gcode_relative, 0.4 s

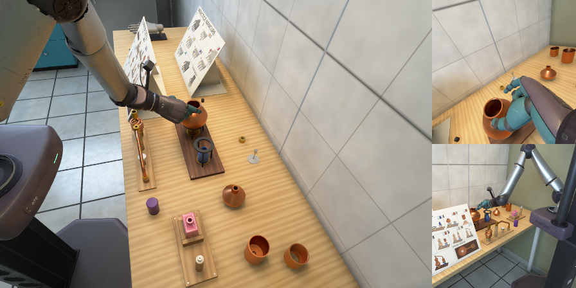R 495 352 175, 47 65 -60, 81 -59 -1, 43, tips 16 8 125, 15 88 126, 7 44 64, -10 43 57, -22 41 52. Base. Camera 504 -300 724, 10 65 -75, 99 -7 8

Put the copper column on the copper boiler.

G91 G1 X37.4 Y-80.0 Z3.9 A0.0 B0.0 C-2.9 S50.1
M100 (thumb) 0.0 0.1 0.2
M100 (middle) 0.0 0.1 6.5
M100 (ring) 0.1 0.7 4.8
M100 (little) 0.8 -0.5 3.8
